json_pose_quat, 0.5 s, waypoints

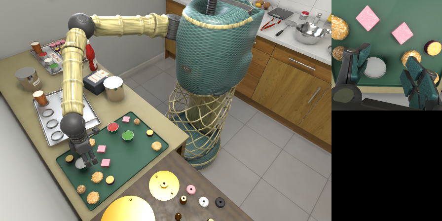R 857 -25 93, 0 2 -100, 30 95 2, 69. Base. Camera 978 536 938, -50 -44 -74, -68 73 2
{"arm": {"position": [0.857, -0.025, 0.093], "rotation": [0.000, -0.150, -0.989, -0.010], "gripper": 0.069}, "base": [0.000, 0.000, 0.000]}

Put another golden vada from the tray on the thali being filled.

{"arm": {"position": [0.880, 0.044, 0.069], "rotation": [0.000, -0.162, -0.987, -0.003]}}
